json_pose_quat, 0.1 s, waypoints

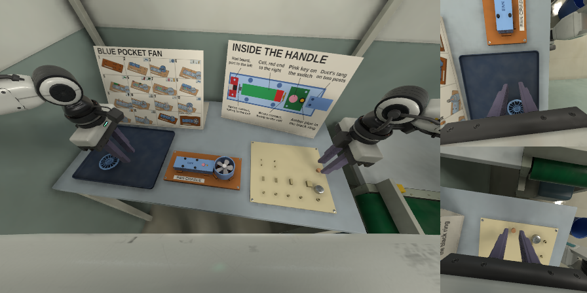R 378 -360 43, 0 0 -100, -99 14 0, 30. L 408 318 66, 0 -1 -100, -100 5 0, 29. Base. Head 0 55. Camera 142 0 494, 57 0 -82, 0 -100 0
{"right": {"position": [0.378, -0.360, 0.043], "rotation": [0.000, 0.657, -0.754, -0.001], "gripper": 0.030}, "left": {"position": [0.408, 0.318, 0.066], "rotation": [0.003, 0.690, -0.724, 0.004], "gripper": 0.029}, "base": [0.000, 0.000, 0.000], "head": [0.000, 0.960]}

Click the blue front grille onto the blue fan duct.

{"right": {"position": [0.378, -0.359, 0.043], "rotation": [0.003, 0.655, -0.756, -0.001]}, "left": {"position": [0.412, 0.351, 0.063], "rotation": [0.002, 0.690, -0.724, -0.002]}}
